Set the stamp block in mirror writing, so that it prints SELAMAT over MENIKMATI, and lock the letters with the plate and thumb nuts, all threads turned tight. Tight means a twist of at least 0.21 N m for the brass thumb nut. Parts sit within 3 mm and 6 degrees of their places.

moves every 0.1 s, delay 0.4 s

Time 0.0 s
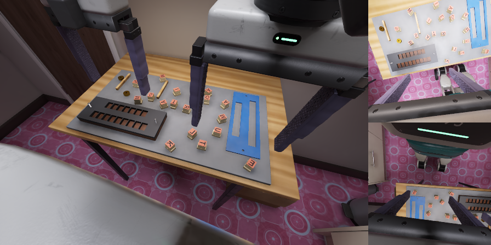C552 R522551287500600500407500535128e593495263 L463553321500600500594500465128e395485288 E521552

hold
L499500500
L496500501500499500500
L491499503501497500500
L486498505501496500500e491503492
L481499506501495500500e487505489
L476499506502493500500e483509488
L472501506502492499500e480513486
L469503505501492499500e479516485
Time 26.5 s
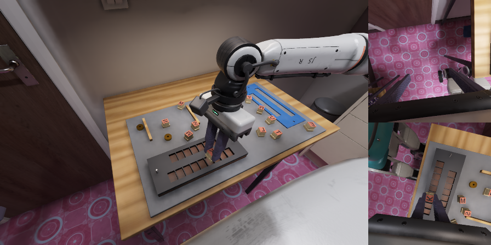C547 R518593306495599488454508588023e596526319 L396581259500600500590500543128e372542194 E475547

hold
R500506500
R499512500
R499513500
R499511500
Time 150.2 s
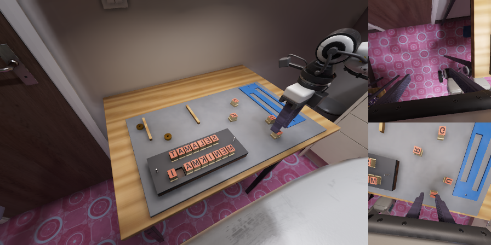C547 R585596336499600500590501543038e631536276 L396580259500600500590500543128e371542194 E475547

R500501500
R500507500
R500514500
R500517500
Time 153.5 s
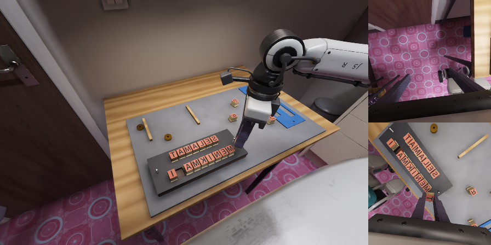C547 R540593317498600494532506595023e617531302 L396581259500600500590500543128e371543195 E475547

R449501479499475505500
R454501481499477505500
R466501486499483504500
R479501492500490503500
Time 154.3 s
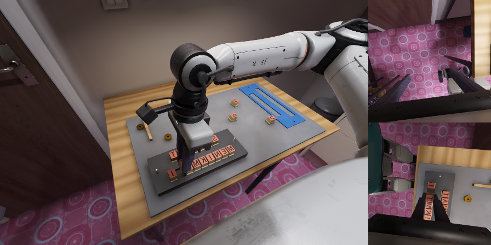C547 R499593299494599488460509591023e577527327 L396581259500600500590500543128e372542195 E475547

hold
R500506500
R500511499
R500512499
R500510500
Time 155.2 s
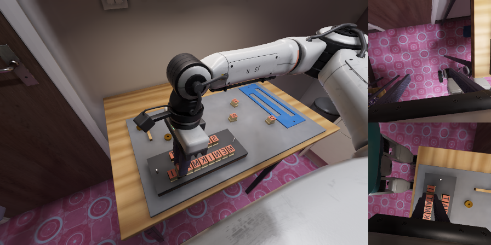C547 R498598298493599488459508591023e574530328 L396581259500600500590500543128e371542194 E475547

R501502503502500499500
R501503503505500497500
R500505502507500496500
R500507501507500496500
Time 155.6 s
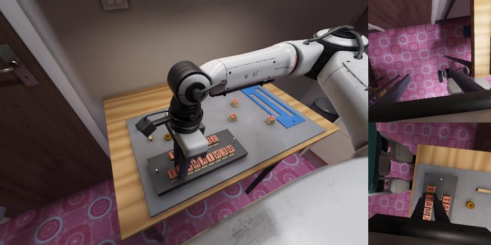C547 R498600299493599488459508591023e575530328 L396581259500600500590500543128e371543194 E475547

R500506500506500497500
R500504500505500498500
R500502500503500499500
R500501500
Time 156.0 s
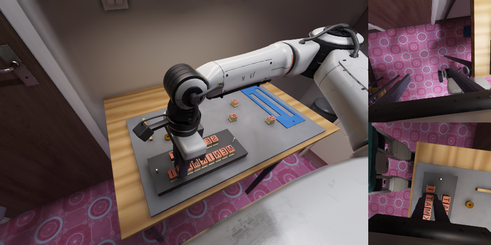C547 R498601299497600494458504591023e569529329 L396581259500600500590500543128e371543195 E475547

hold
hold
R500501500500500499512
hold
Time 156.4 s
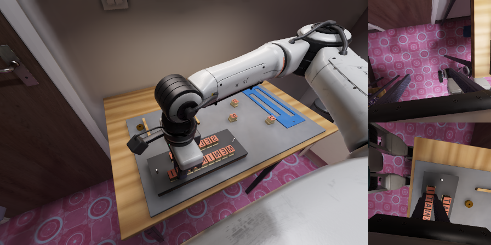C547 R498602298500600500458500591023e566528329 L396581259500600500590500543128e371543194 E475547

hold
hold
R500495500
R500486500
R503483503500502500540
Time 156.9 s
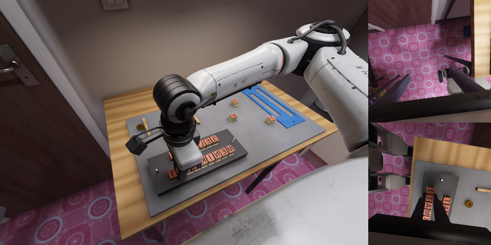C547 R498602298501600500458500591035e566528329 L396581259500600500590500543128e371542194 E475547

R509488508500504500540
R520494518500509500540
R534497529500515500540
R542499536500518500526
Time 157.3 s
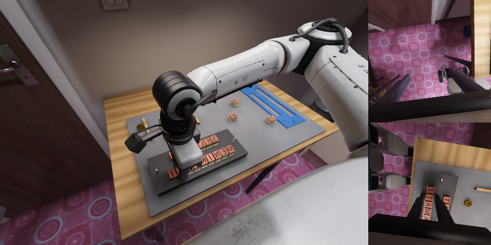C547 R498599298500600500458500591035e566527329 L396581259500600500590500543128e371542194 E475547

R544500538500519500500e552503479
R544500538500519500500e547502476
R543499538500519500500
R543500538500519499500
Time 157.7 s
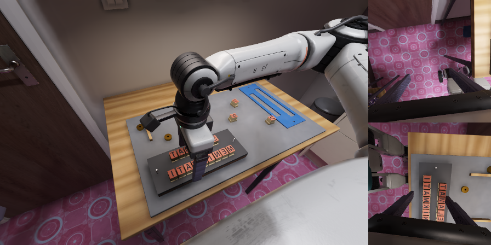C547 R507596306500600500472500596114e579526326 L396581259500600500590500543128e372542194 E475547

R543500538501519499500
R543500538501519499500
R543500538501519499500
R544500538501520499500
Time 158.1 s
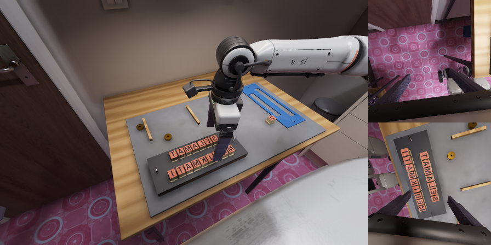C547 R529595325499600499505501600121e605529313 L396581259500600500590500543128e371542194 E475547

R544500538500519499500
R543500538500519500500
R542500538501519500500
R543500538501519499500e500498499
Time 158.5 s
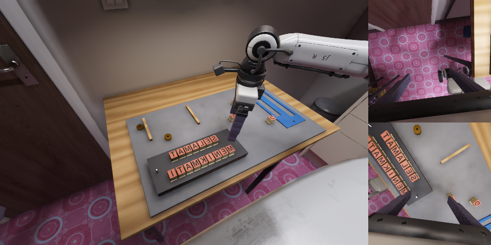C547 R548595342500600500534500594121e614531305 L396581259500600500590500543128e371542194 E475547

R543500539501519499500e497496503
R543499539501519499500
R543500539501519499500
R541501538501518499500
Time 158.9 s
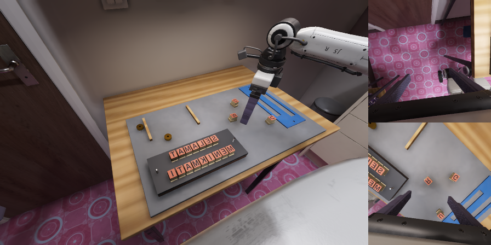C547 R565595357499600499557501582121e616532302 L396581259500600500590500543128e371542194 E475547

R538502536501518499500
R531502530502514499500
R520502520502509499500
R510501511501505499500
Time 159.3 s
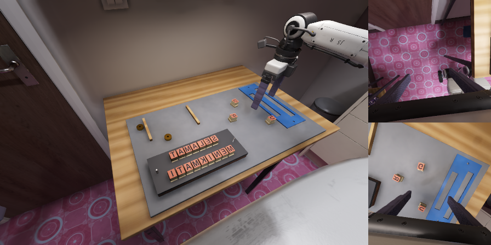C547 R585596374500600499579501561121e614531305 L396581259500600500590500543128e371542194 E475547

R503500505
R500500502
hold
hold
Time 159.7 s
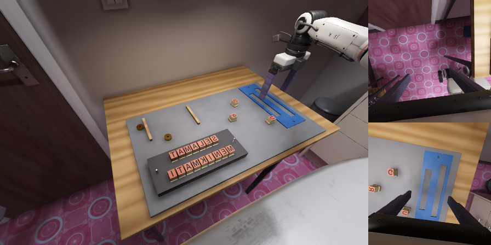C547 R599597386500600500591500543121e607531312 L396581259500600500590500543128e371542194 E475547

R500509500
R500518499
R500522499
R501521500
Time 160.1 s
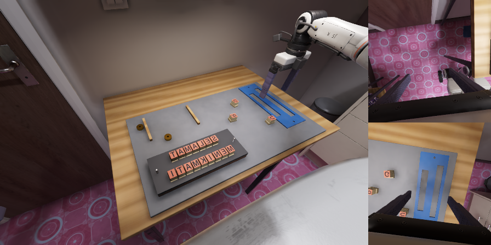C547 R600597388500600500591500541121e606531313 L396581259500600500590500543128e371542194 E475547

R501517500
R500513500
R499508500
R499505500
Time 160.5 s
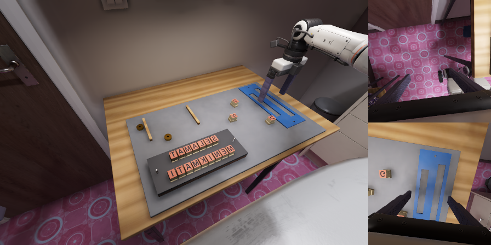C547 R600603387501600500591499541121e606533313 L396581259500600500590500543128e371542194 E475547

hold
R500501500
R500500500500500500460
R500500500500500500460
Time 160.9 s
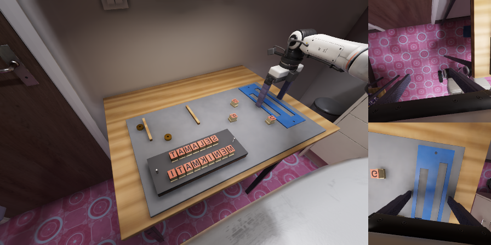C547 R600609387501600500591499541121e606535313 L396581259500600500590500543128e371542194 E475547

R500500500500500500460
R500500500500500501460
R500500500500500500490
R500500500500500500490
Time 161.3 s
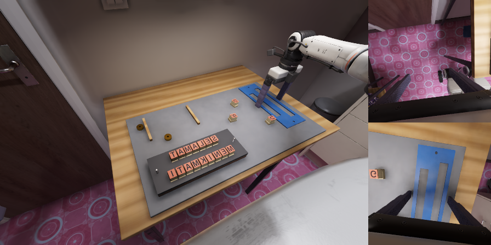C547 R600610387501600500591499541118e606535313 L396581259500600500590500543128e371542194 E475547

R500500500500500500490
hold
hold
hold
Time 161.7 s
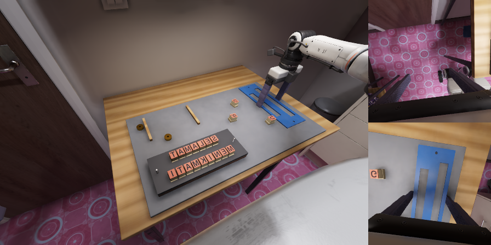C547 R600610387501600500591499541107e606535313 L396581259500600500590500543128e371542194 E475547

hold
R500492500
R500484500
R500476500
R499473499
R493475495500503500500
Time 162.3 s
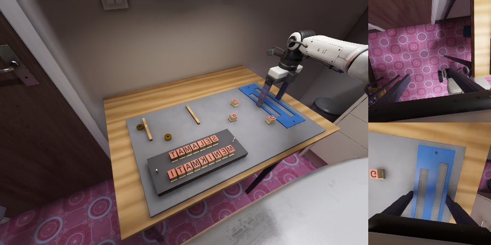C547 R600610387501600500591499541107e606535313 L396581259500600500590500543128e371542194 E475547

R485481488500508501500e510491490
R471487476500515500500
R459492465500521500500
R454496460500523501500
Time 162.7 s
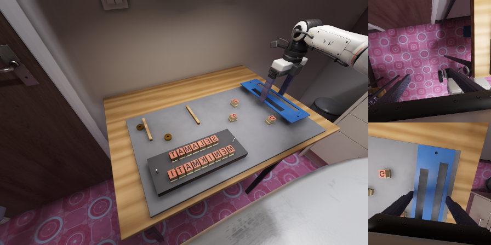C547 R600599387501600500591499541107e607532312 L396581259500600500590500543128e371542194 E475547

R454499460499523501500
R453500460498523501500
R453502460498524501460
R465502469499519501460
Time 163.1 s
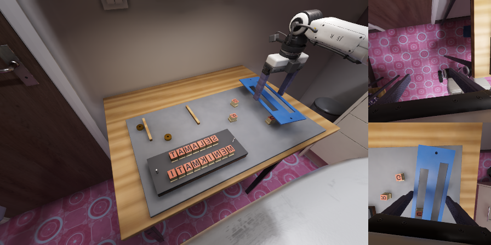C547 R585595375501600501599499516107e615531304 L396581259500600500590500543128e371542194 E475547

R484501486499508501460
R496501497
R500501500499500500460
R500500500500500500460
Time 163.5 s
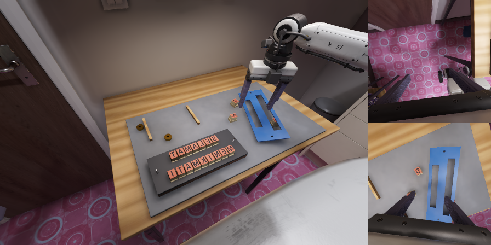C547 R565595358501600501598499481097e616531303 L396581259500600500590500543128e371543194 E475547

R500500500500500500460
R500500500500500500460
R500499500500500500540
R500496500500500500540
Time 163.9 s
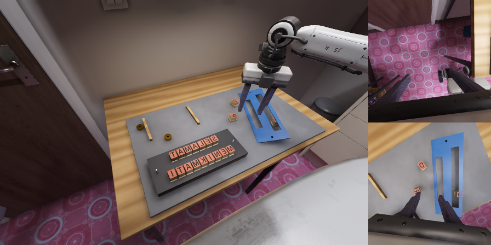C547 R563595356500600500597500477057e616531303 L396581259500600500590500543128e371543194 E475547

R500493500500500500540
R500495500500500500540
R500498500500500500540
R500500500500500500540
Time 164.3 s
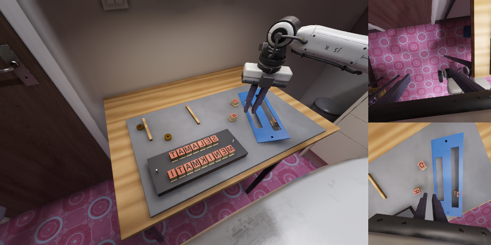C547 R563594356500600500597500477016e616531303 L396581259500600500590500543128e371542194 E475547

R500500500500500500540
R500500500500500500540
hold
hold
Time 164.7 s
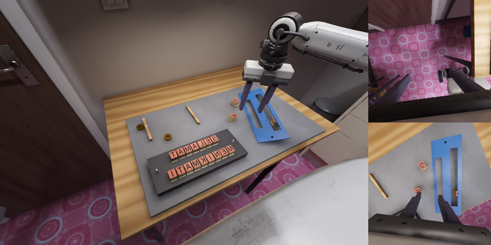C547 R563592356500600500597500477059e616531303 L396581259500600500590500543128e371542194 E475547

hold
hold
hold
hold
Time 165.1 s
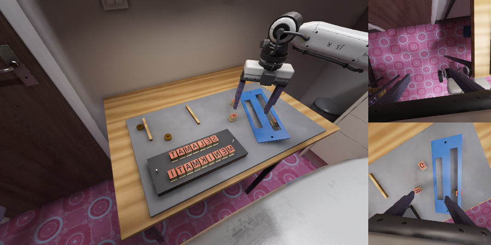C547 R563592356500600500597500477099e616531303 L396581259500600500590500543128e371542194 E475547

R510503507499496495460
R521506515498491489460
R526507520498489486460
R528506520499489486500
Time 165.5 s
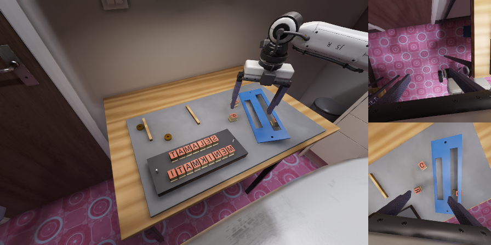C547 R563592356500600500597500477121e616531303 L396581259500600500590500543128e371542194 E475547

R524505517499491488460
R517504512499493491460
R509502507500496495500
R503500502501499498500
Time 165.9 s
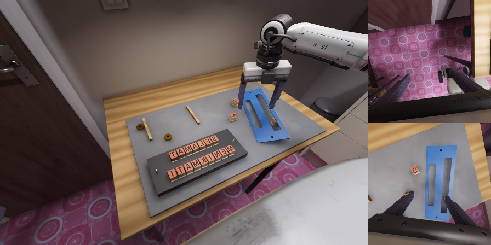C547 R572595363516599499598484490092e612531307 L396581259500600500590500543128e371542194 E475547

hold
hold
hold
hold
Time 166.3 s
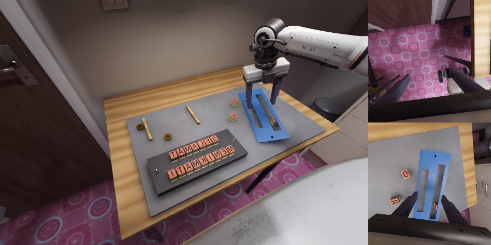C547 R579596367528596499596472499056e609531310 L396581259500600500590500543128e371542194 E475547

R502508501
R504516501
R505518500
R505517500
R504514500
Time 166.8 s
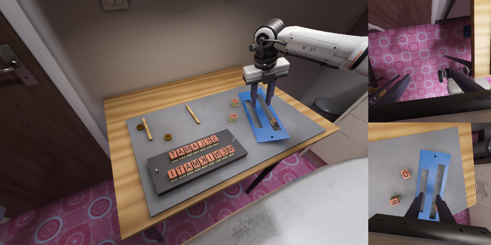C547 R579596367528596500596472499042e609531310 L396581259500600500590500543128e371542194 E475547

R503511500
R502506500
hold
hold
